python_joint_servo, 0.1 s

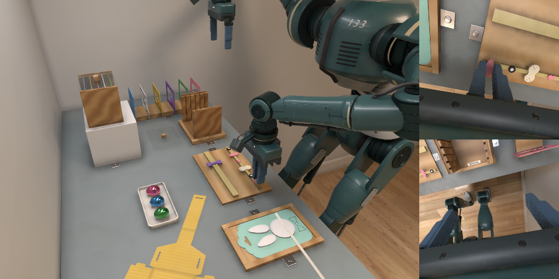R joints -28 133 44 111 -53 83 -135, 389 -245 304, 0 0 -100, 0 -100 0, 110. L joints 87 40 -104 103 -96 75 -116, 449 165 47, 1 0 -100, 2 -100 0, 12. Torso joints 371. Base. Camera 803 724 575, -30 -79 -53, -93 36 -1
right.servo_j([-0.488, 2.321, 0.766, 1.941, -0.920, 1.455, -2.352])
right.gripper.move(0.110)
left.servo_j([1.527, 0.706, -1.807, 1.791, -1.672, 1.316, -2.018])
left.gripper.move(0.012)
torso.move(0.371)
base.move(0.000, 0.000, 0.000)

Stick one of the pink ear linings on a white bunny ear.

left.servo_j([1.544, 0.780, -1.793, 1.754, -1.643, 1.333, -2.092])
left.gripper.move(0.009)
